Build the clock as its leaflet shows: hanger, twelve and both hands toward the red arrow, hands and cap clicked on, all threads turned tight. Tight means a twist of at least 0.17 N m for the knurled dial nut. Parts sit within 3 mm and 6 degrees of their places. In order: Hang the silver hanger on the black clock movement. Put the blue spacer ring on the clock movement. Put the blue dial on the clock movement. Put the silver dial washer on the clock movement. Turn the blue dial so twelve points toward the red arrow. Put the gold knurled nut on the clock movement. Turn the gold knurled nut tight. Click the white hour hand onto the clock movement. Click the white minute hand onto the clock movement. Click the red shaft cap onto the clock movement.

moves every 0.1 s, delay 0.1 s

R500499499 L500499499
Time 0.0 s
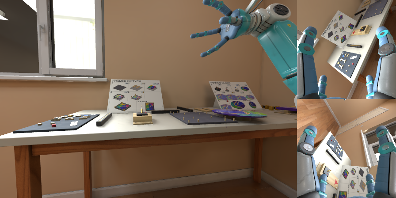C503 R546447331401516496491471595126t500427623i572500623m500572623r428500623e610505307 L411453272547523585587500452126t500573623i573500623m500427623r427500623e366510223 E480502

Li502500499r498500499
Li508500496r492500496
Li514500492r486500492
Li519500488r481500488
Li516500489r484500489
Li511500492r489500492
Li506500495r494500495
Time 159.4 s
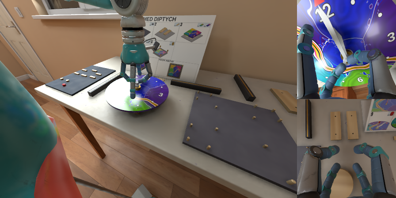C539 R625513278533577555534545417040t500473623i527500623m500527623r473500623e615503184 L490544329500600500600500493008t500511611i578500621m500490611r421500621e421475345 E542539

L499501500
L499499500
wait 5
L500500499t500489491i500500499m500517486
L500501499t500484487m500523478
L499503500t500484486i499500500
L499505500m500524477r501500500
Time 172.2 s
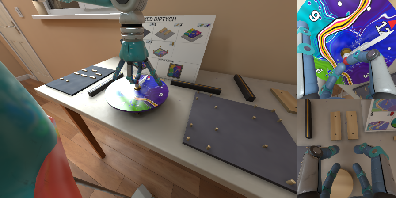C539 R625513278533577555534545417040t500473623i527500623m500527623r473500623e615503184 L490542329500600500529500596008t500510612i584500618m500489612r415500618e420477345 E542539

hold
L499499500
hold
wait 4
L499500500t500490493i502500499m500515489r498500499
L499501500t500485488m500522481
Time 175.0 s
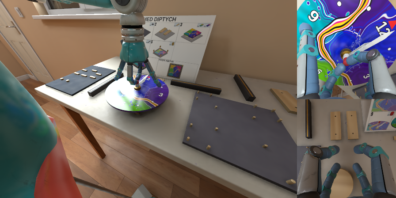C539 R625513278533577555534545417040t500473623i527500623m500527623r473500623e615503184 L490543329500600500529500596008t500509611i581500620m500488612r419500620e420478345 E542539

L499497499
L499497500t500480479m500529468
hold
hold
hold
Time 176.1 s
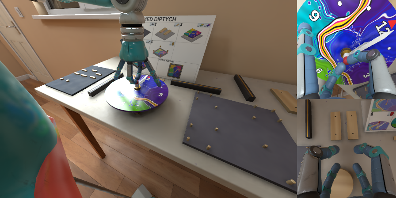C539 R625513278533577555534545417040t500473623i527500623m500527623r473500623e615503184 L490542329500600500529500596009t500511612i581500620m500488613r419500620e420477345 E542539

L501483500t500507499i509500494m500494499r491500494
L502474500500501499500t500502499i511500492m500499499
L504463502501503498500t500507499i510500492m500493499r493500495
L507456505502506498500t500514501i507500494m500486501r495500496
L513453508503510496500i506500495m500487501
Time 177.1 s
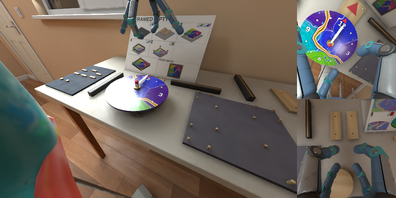C539 R625513278533577555534545417040t500473623i527500623m500527623r473500623e615503184 L501507336514598511557483580050t500532612i595500609m500469612r406500610e423463346 E542539

L527481518515525492500
L527485518516525493500
L527489518518525494500
L527493517519524495500
L527497517519523496500
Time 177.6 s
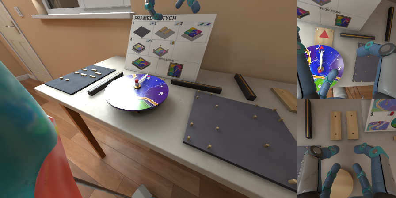C539 R625512278533577555534545417040t500473623i527500623m500527623r473500623e615502184 L517496347536590527582456536050t500532612i596500609m500468612r404500609e428460347 E542539

L527499518520522497500
L527501518521521497500
L526504517519519498500
L520505513514513499500
L513504509510508499500
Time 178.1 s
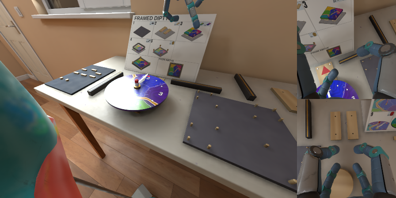C539 R625512278533577555534545417040t500473623i527500623m500527623r473500623e615502184 L533496357554575539584448483050t500532612i596500609m500468612r404500609e433465348 E542539

L506501504
hold
hold
hold
hold
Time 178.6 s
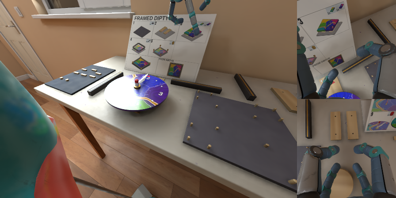C539 R625512278533577555534545417040t500473623i527500623m500527623r473500623e615502184 L537497359557571541582450473050t500532612i596500609m500468612r404500609e435466348 E542539

hold
hold
hold
hold
hold
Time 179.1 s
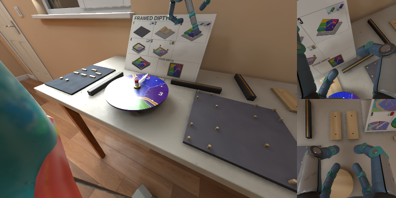C539 R625512278533577555534545417040t500473623i527500623m500527623r473500623e615502184 L537497359557571541582449473050t500532612i596500609m500468612r404500609e435466348 E542539

hold
hold
hold
hold
hold
L500499499
done
